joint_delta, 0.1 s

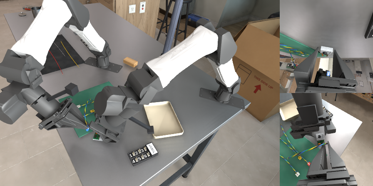R joints 2 39 78 64 46 78, 475 -135 85, -4 69 -73, 97 18 12, 9. L joints 41 43 73 35 69 -32, 440 -76 15, 11 -57 -81, 98 20 0, 47. Camera 736 92 533, -71 -19 -68, -33 94 9

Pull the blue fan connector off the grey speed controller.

R493504483522500490491 L499500498503495498516
